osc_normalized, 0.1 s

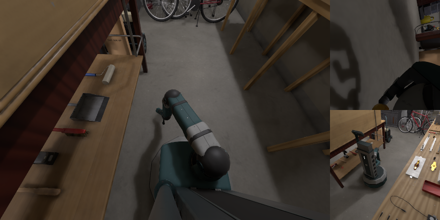R 575 241 48, 49 -25 -84, 47 88 1, 10, tips 15 30 124, 16 65 125, 6 44 64. Base. Head 3 60. Camera 7 177 1064, 50 3 -87, 5 -100 0

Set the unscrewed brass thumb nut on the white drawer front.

[-0.002, 0.001, 0.004, 0.000, 0.000, 0.000, 1.00, 0.000, 0.000, 0.000, 0.000, 0.000, 0.000, 0.000, 0.000, 0.000, 0.000, 0.000, 0.000, 0.000, 0.000]
